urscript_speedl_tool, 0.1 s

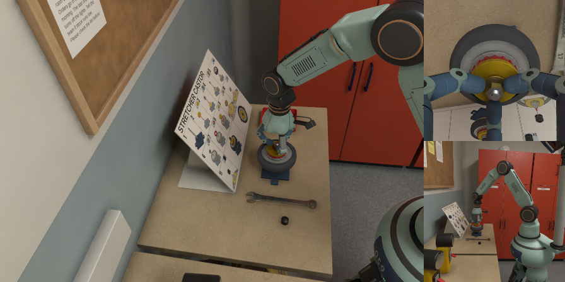R 120 774 715, -1 100 1, -80 0 -60, 23, tips 0 -20 133, 17 10 132, -17 9 133. Base. Camera 886, -8 71 70, 99 11 0

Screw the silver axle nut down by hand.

speedl(in_tool([0.000, 0.000, 0.000, 0.06, -0.05, -1.95]), a=5)
rq_move(223)
set_thumb([0.000, 0.049, -0.001])
set_index([-0.041, -0.021, 0.001])
set_middle([0.044, -0.014, 0.000])
set_base([0.000, 0.000, 0.00])
